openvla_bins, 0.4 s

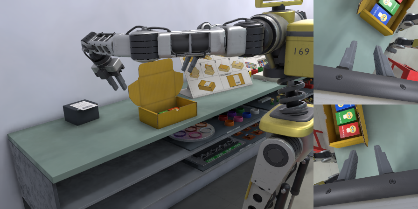R 143 -167 1450, -41 91 -5, -59 -22 78, 34. L -144 -69 1191, 39 70 60, 84 1 -55, 34. Base. Camera 487, -7 -95 -31

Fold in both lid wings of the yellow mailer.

128 128 128 128 128 128 78 133 117 177 160 191 148 78 128 128 128
